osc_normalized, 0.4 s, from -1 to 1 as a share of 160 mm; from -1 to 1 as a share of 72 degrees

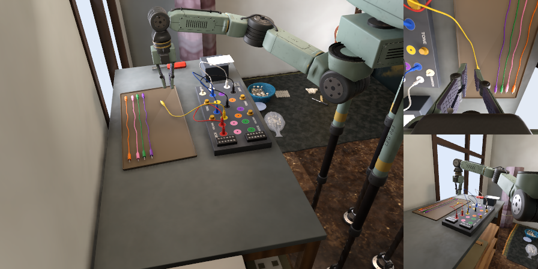R 765 -301 125, 0 1 -100, 100 4 0, 15. Base. Camera 782 781 728, -10 -77 -63, -98 17 -5

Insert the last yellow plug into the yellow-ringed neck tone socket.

[0.112, -0.067, -0.329, -0.001, 0.003, 0.178, 0.75, 0.000, 0.000, 0.000]
